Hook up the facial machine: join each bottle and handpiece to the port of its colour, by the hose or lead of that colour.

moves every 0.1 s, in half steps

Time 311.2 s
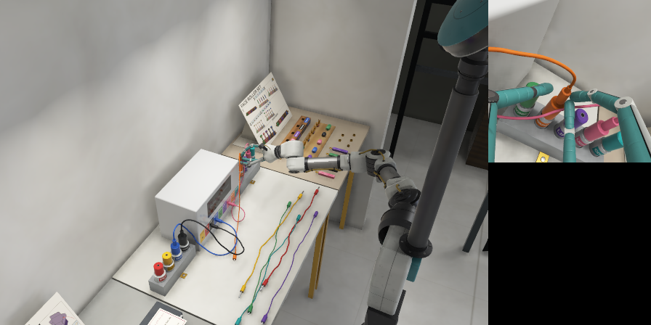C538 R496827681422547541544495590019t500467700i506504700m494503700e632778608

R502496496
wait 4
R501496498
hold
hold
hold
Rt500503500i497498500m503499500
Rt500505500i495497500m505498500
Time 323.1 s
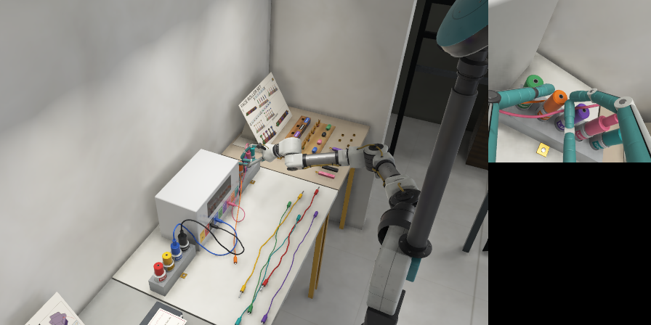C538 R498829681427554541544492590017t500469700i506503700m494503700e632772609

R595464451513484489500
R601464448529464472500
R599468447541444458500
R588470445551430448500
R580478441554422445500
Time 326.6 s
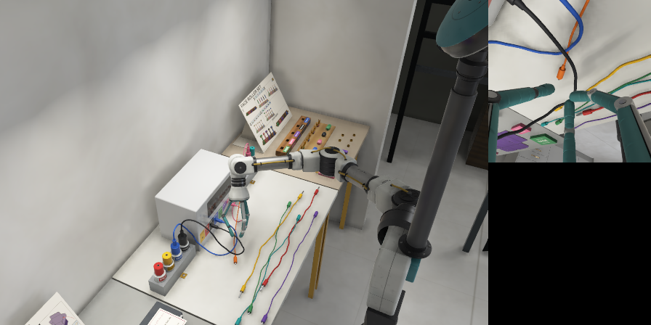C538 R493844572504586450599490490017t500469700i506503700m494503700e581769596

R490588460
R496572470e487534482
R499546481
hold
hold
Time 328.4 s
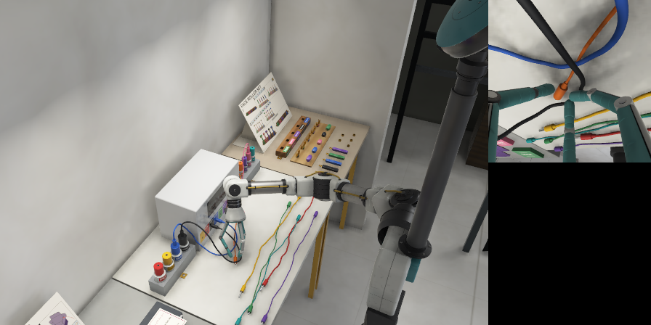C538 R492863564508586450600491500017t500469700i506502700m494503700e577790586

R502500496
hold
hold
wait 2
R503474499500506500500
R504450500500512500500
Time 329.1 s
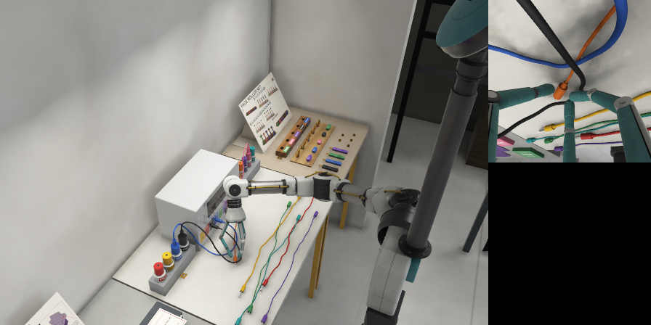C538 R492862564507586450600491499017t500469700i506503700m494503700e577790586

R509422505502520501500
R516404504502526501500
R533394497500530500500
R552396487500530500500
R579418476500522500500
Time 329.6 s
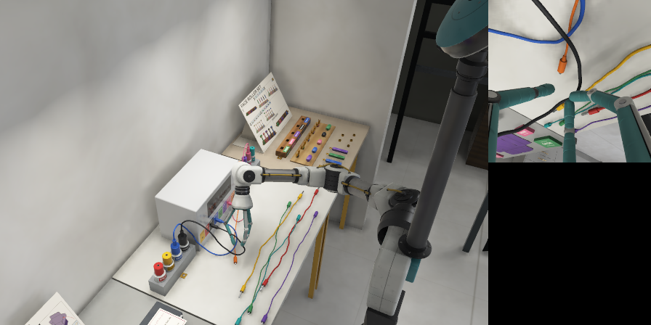C538 R496844564498587450598492481017t500469700i506503700m494503700e588787595

R595446467e606490548
R598472462498506499500
R592490461
R577496467
R561500471
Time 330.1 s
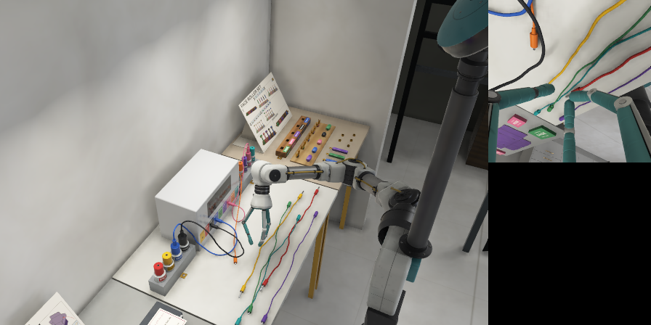C538 R514839558495587450597492477017t500469700i506503700m494503700e607786602

R540498481
hold
hold
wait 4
R501500498
R500500500
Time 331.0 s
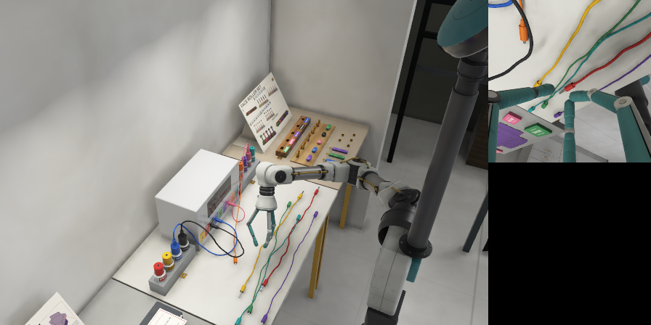C538 R517839556496586450597491477017t500469700i506503700m494503700e611786603

hold
hold
hold
R494522494
R483548493
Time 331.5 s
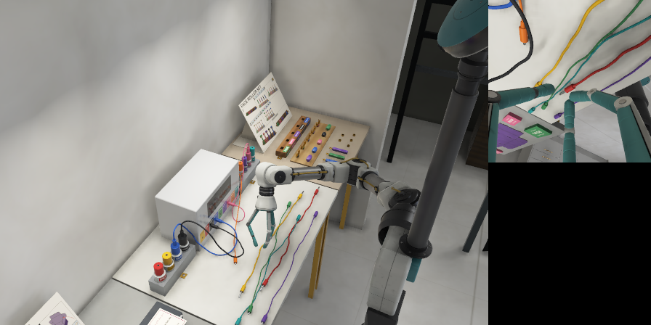C538 R517841556496586450597491477017t500469700i506503700m494503700e611786603

R473580490
R463596493
R441596504
R419580515
R406554527
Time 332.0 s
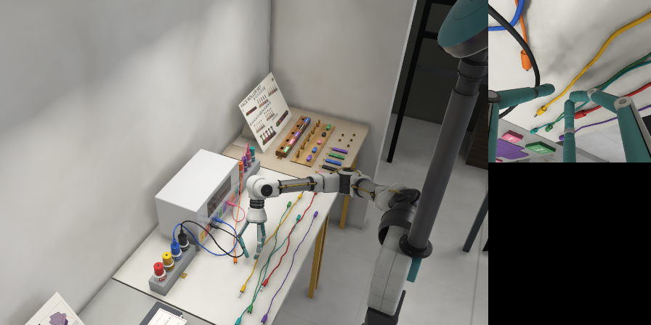C538 R506858557496586449597491477017t500469700i506503700m494503700e603794598

R405528533e408498464
R418510533
R436500527
R459498517
R477496508
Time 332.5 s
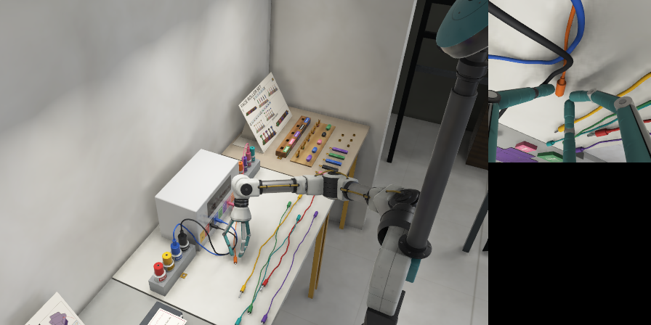C538 R492861563496586449597491477017t500469700i506503700m494503700e587793591

R492496502
hold
hold
hold
R501512489
R501526485
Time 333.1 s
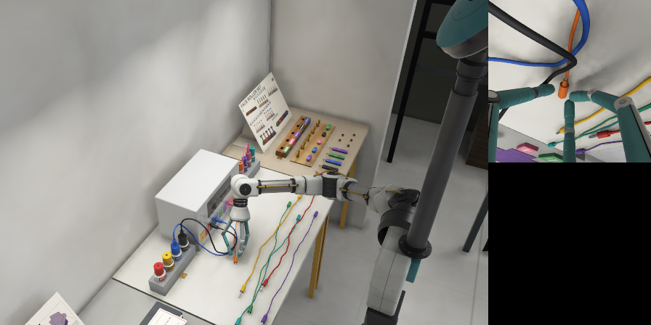C538 R491862563496586450597491477017t500469700i506503700m494503700e586793591

R502534483
R499532488
R499522493
hold
hold
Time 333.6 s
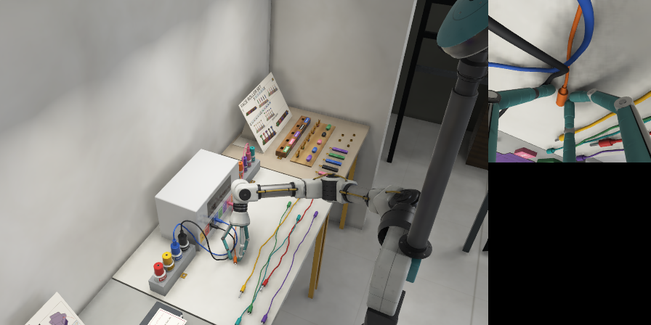C538 R491866562495586450597492477016t500470699i506503700m494503700e586795589

Rt500497501i500501500
Rt500496501i500501499
Rt500494502
Rt500502500i497498500m503498499
Rt500504500m505497499
Rt500505500i496498500
Ri495498500m506498500
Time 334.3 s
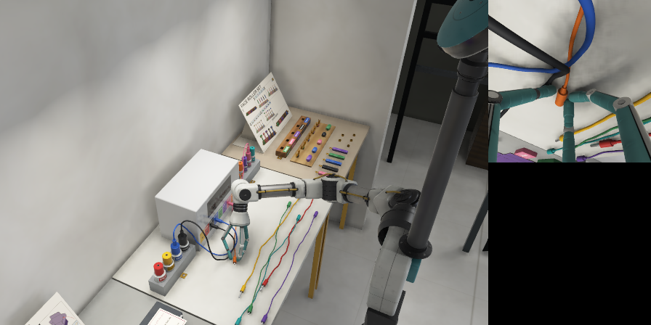C538 R491866562495586450597492477013t500473699i505502700m495501700e586795589

Rt500504500
Rt500504500i494497499
Rt500501500i496498498m506498497
Rt500512497i483491492m520490491
Rt500523492i470483483m534483481
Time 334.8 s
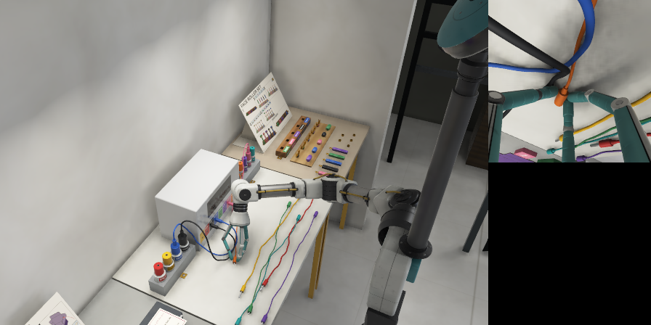C538 R491866562495586450597492477009t500476699i504500700m495500701e586795589

Rt500530489i461479476m542478474
hold
hold
hold
hold
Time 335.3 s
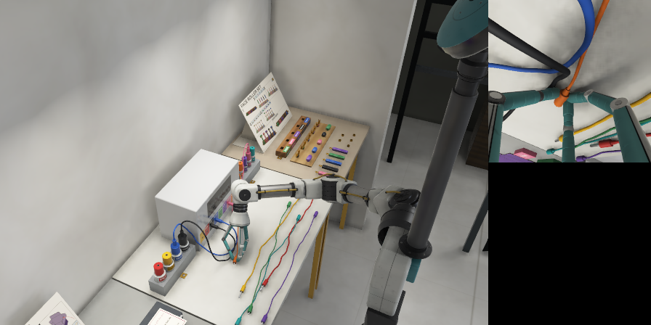C538 R491867561496586450597492477006t500479697i502500699m496500701e586795589

R526486494
R549472493500502500500
R583456497498510504500t500523492i466481479m538481477
R608448506496522507500t500518495i472485485m531484483
R624448519494534511500t500521493i469483482m535482480e680478567
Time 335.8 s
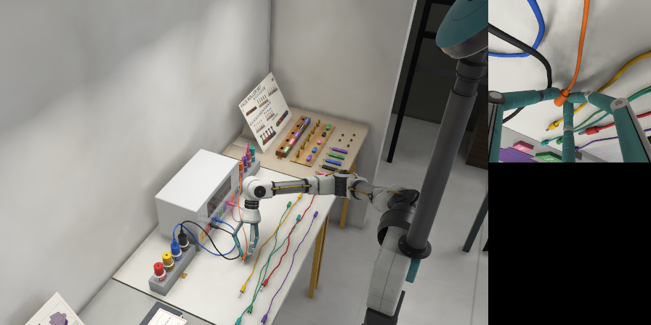C538 R503861562490586450595493471006t500479697i502500700m496500701e599795596

R630446529492540514500t500524492i465481479m538480477
R628438542490544515500t500527490i462479476m541478474
R619426553490544515500
R606414564491542513500
R593404573491542513500t500523492i466481479m538480477
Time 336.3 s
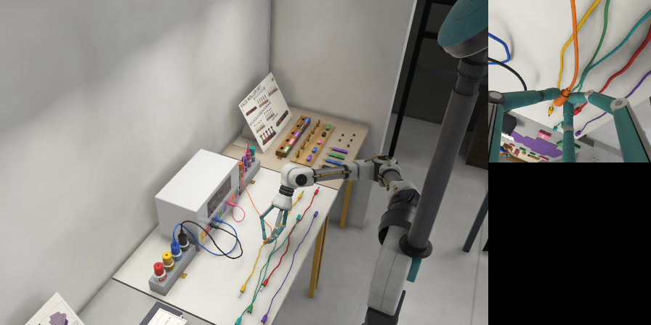C538 R525847572467581452583500444005t500479697i502501700m496500701e638784606

R579396577491544513500t500521493i468482481m536481479
R568392580490546515500t500519495i471484484m533483482
R557386580491546516500t500517495i472485485m531484483
R546382579491544516500
R535378578492544514500t500518495
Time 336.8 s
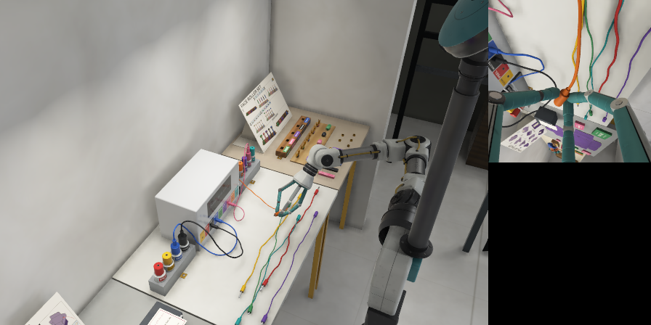C538 R536826589445574461561504421006t500479697i502500700m496500701e664760605

R526374578492542514500
R517372577492542514500
R514372576492542514500
R509370575491544516500
R508372575491544516500
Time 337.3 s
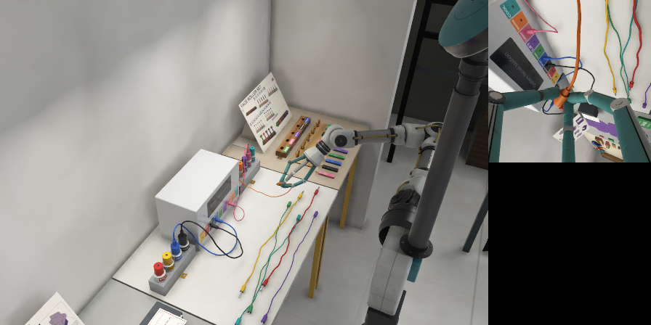C538 R538800606429566476535504406006t500479698i502500700m496500701e677741599

R500372575491544516500
R496372575491544516500
R488376577493544517500e517478484
R481376578495542518500e509486491
R472380578498540520500
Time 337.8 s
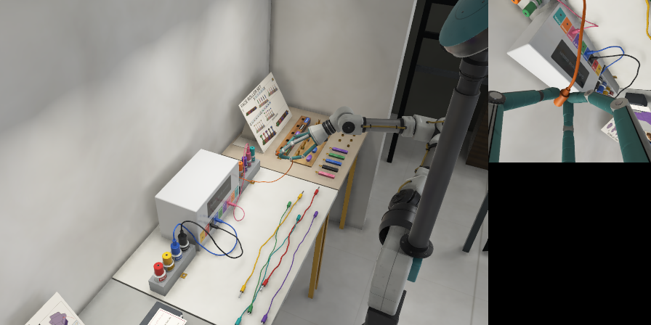C538 R536775624418556496506501400006t500479698i502500700m496500701e682733594

R463384578502536522500
R454388577504536522500
R447388578506534523500
R442390578506534523500
R439394579505534525500t500521493i469483482m535482480
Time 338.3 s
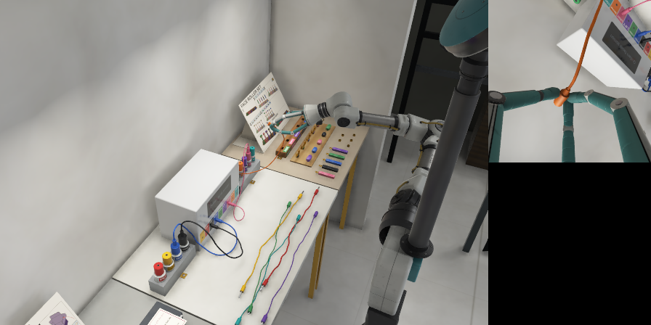C538 R526753641412544517482503402006t500479698i502500700m496500701e676738599

R440396581505534525500t500520494i470484483m533483482
R442398582505536525500t500523493i467482481m536481479
R445402577506534523500t500526491i464480478m540479476
R449410566505530521500t500527490i462479476m541478474
R458424548505524516500
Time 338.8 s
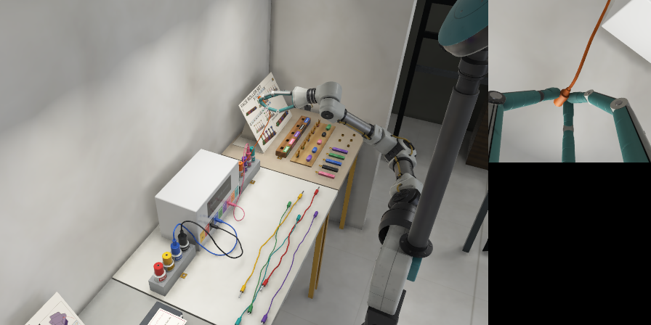C538 R515734658412530537462501408006t500479697i502500700m496500701e650766608

R468442535502520513500
R480462521t500519494i471484483m533483481
Rt500517495i472485485m531484483
hold
hold
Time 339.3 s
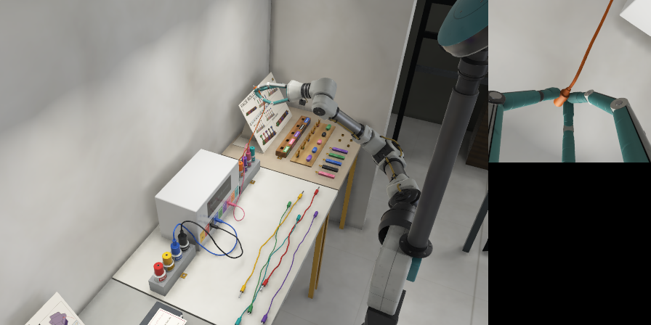C538 R511728663414526543455499411006t500479697i502501700m496500701e639769609

R502496496502500501500
R500496496
hold
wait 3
R503496495
hold
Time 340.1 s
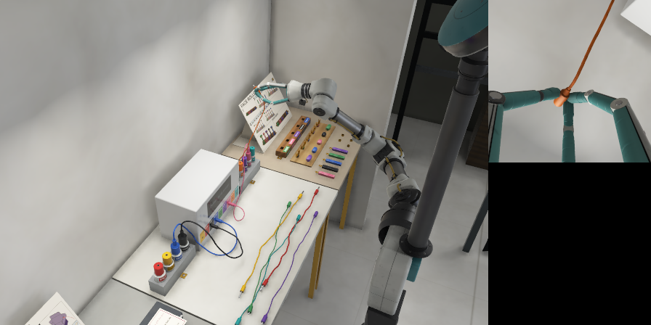C538 R511728663413526543455500411006t500479697i502501700m496500701e640769609

hold
hold
R500496496
hold
hold
hold
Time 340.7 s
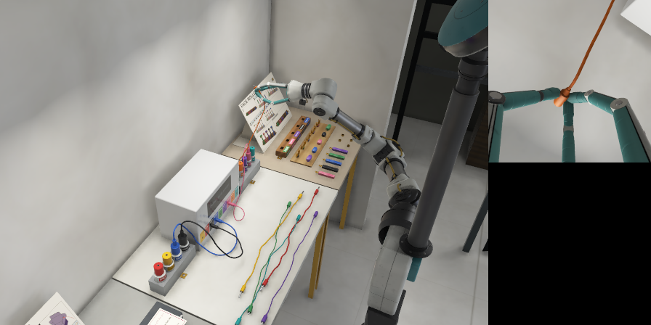C538 R512727663414526543455500411006t500479697i502501700m496500701e640769609

R483482507502500501500
R466466516503500504500
R449452527503500506500
R443446530505500507500
R443440530504500509500
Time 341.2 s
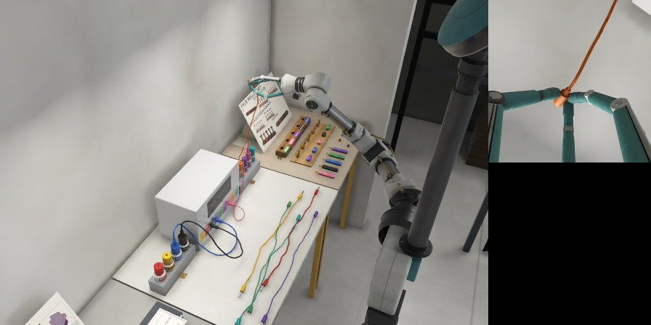C538 R504721668413523543456500410006t500479697i502501700m496500701e629768610

R446434528504500509500
R452428526504502509500
R456422522
R465416518
R473410513
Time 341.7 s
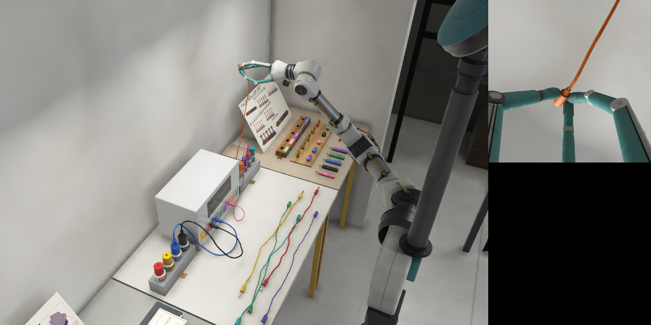C538 R495706673412518544455500411006t500479697i502501700m496500701e613762609

R481408506502500501500
R487406502502500501500
R494404499
R496404498
R496404498
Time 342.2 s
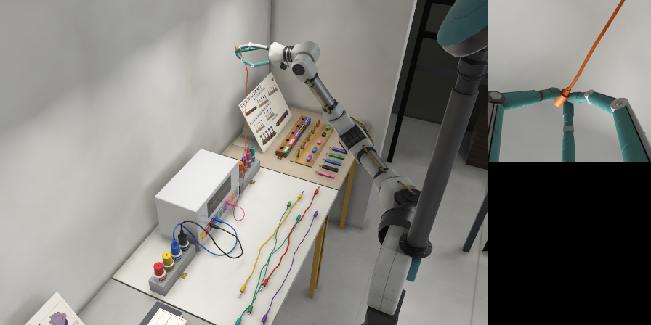C538 R492688675412517544455500410006t500479697i502501700m496500701e602748607

R496406498
R496414495
R498426495
R500448496
hold
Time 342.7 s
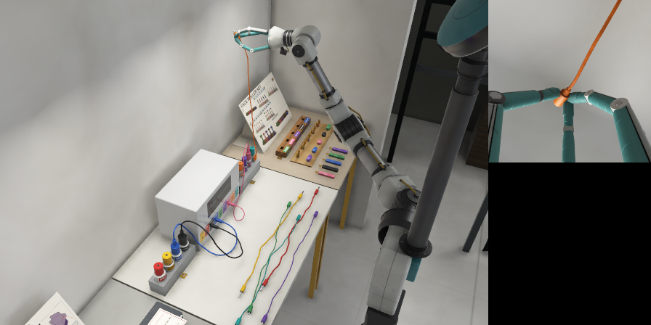C538 R491674675412517544455500411006t500479697i502501700m496500701e595735603

hold
hold
hold
R501496494
hold
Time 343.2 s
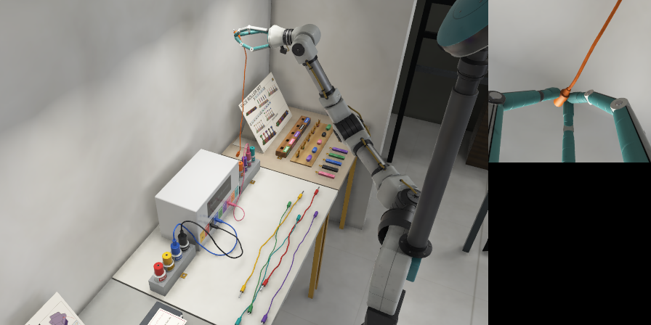C538 R491674675412517544455500411006t500479697i502501700m496500701e595733603

hold
hold
hold
hold
hold
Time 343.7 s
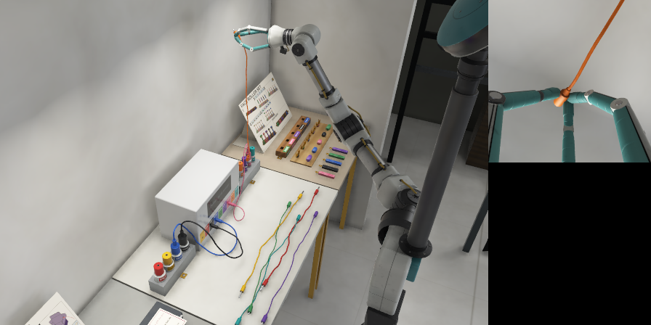C538 R491674675412517544455500411006t500479697i502501700m496500701e595733603

hold
hold
hold
hold
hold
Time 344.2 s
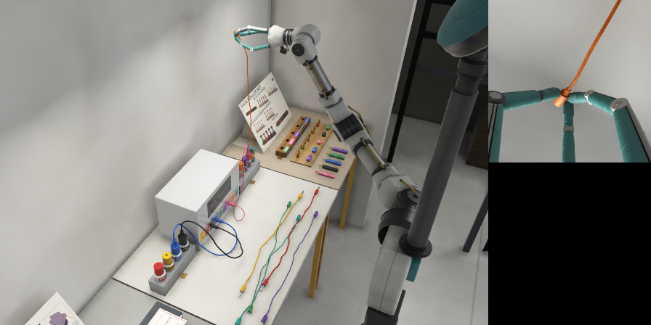C538 R491674675412517544455500411006t500479697i502501700m496500701e595733603

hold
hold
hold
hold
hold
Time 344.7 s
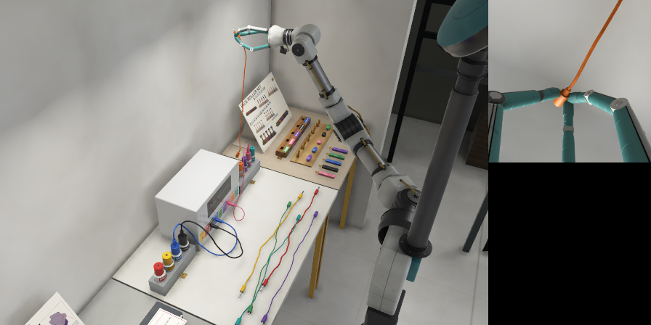C538 R491674675412517544455500411006t500479697i502501700m496500701e595733603

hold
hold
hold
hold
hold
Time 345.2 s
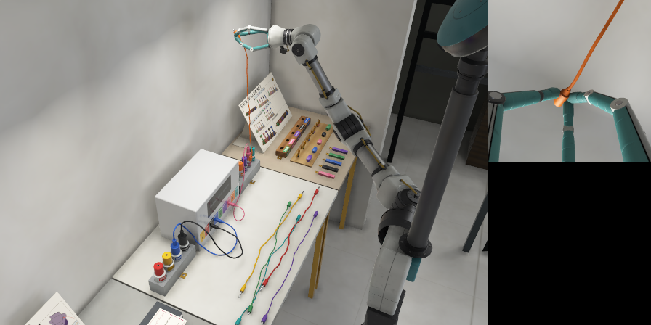C538 R491674675412517544455500411006t500479697i502501700m496500701e595733603

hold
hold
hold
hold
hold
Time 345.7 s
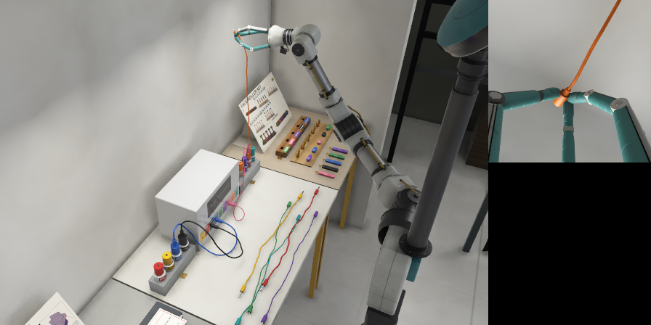C538 R491674675412517544455500411006t500479697i502501700m496500701e595733603

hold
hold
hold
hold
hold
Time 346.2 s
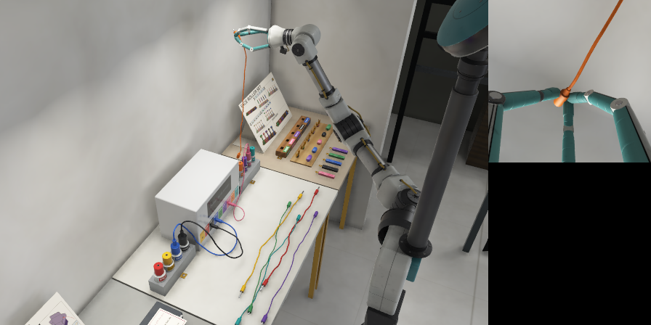C538 R491674675412517544455500411006t500479697i502501700m496500701e595733603

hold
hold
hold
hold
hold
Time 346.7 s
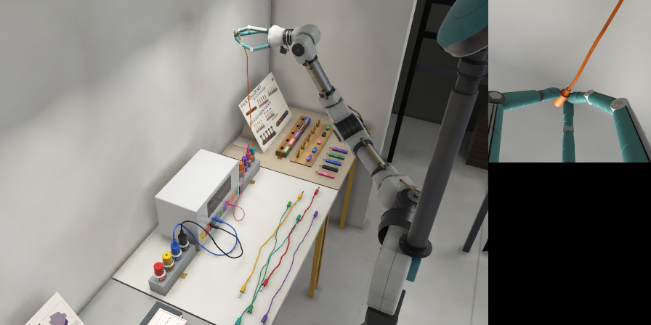C538 R491674675412517544455500411006t500479697i502501700m496500701e595733603

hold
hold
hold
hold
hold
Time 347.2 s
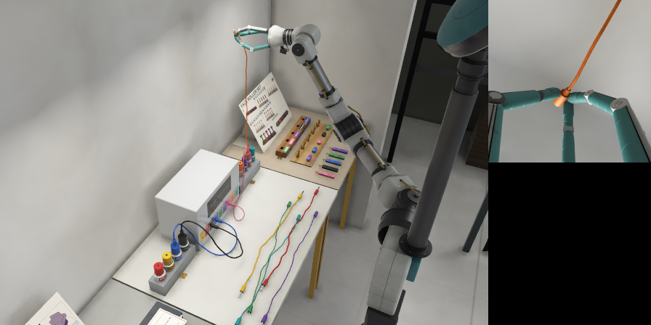C538 R491674675412517544455500411006t500479697i502501700m496500701e595733603

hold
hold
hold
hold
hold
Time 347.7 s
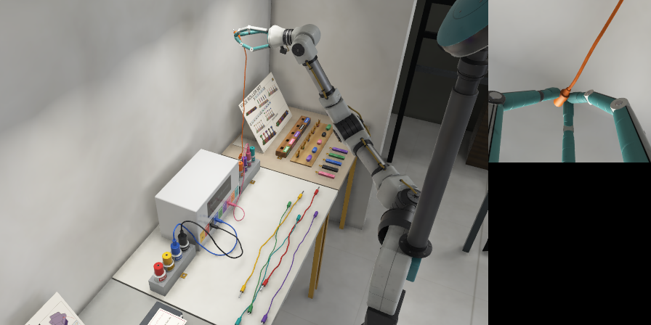C538 R491674675412517544455500411006t500479697i502501700m496500701e595733603

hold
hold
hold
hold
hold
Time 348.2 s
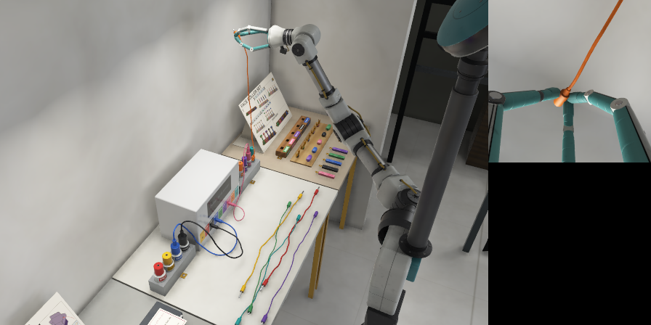C538 R491674675412517544455500411006t500479697i502501700m496500701e595733603

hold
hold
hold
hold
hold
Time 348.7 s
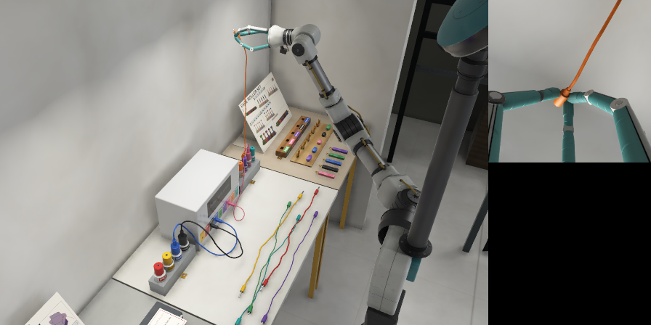C538 R491674675412517544455500411006t500479697i502501700m496500701e595733603

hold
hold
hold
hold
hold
